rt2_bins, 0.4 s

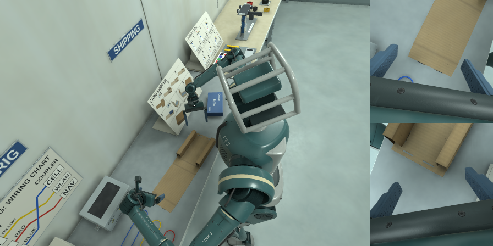R 313 -323 77, -17 54 -82, 95 30 0, 110. L 462 167 133, -8 -56 -83, -99 15 -1, 110. Base. Camera 107 542 1168, 20 -60 -77, -98 -16 -12

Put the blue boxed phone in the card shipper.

0 128 128 128 128 128 128 0 128 128 128 128 128 128 0 102 125 111
